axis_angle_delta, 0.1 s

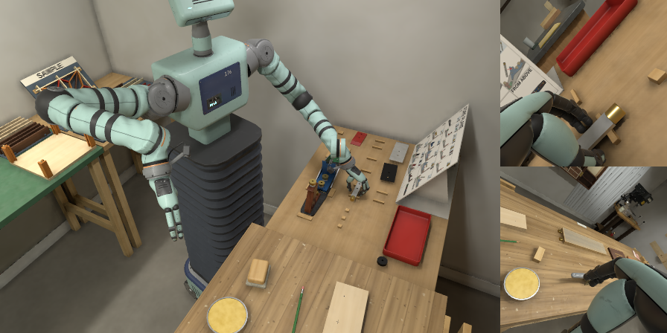R 397 -466 420, 0 0 -100, 87 -50 0, 81, tips 13 -10 103, 18 89 104, 3 90 105. L 476 305 17, 0 0 -100, -97 -26 0, 32, tips 13 -17 104, 20 -62 106, 5 -62 105. Base. Camera 972 -768 1081, -55 54 -63, 72 69 -5

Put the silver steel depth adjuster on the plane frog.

right position: 0.0 0.0 0.0; rotation: -0.26 -0.97 0.04 0.1
left position: 0.0 0.0 0.0; gripper: 2.2; thumb: 0.0 -0.5 0.0; index: 0.0 0.6 -0.1; middle: 0.0 0.5 0.0
base: 0.0 0.0 0.0
